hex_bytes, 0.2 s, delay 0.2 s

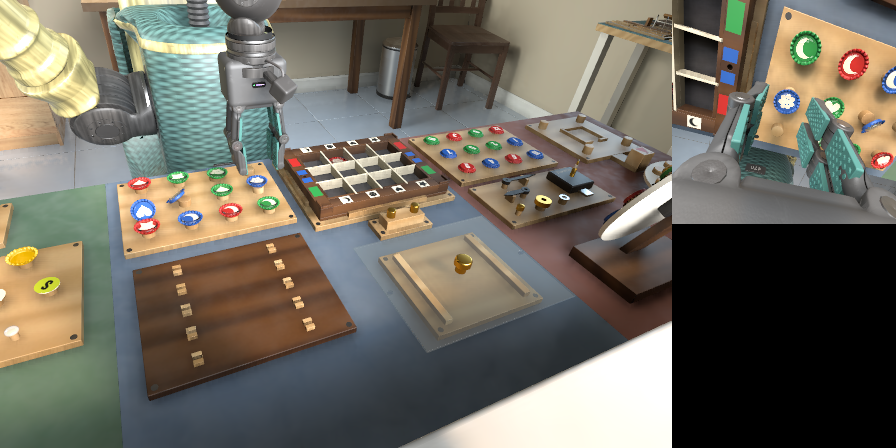R -98 321 579, 1 100 1, -91 1 -42, 43. Camera 381, 4 61 79, 100 -7 0

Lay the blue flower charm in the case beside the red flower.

8008008008008008009D8
